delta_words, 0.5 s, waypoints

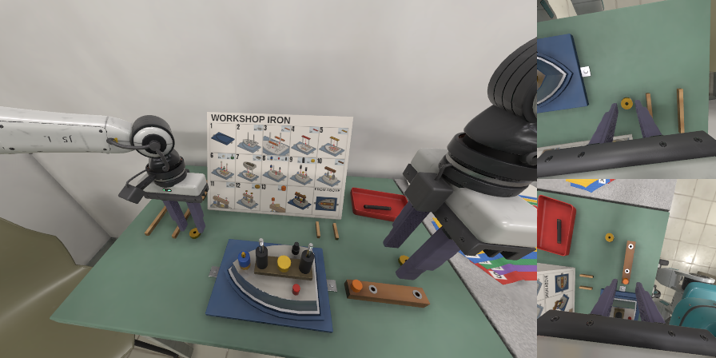R 216 283 149, -1 100 0, -11 0 -99, 42. L -205 400 294, 0 100 -1, -99 0 11, 40. Base. Camera 444, 0 63 78, 100 0 0

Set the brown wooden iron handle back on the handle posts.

R right 32 down 99 near 5 tipaway 0 L right 0 tipaway 0 B500500500
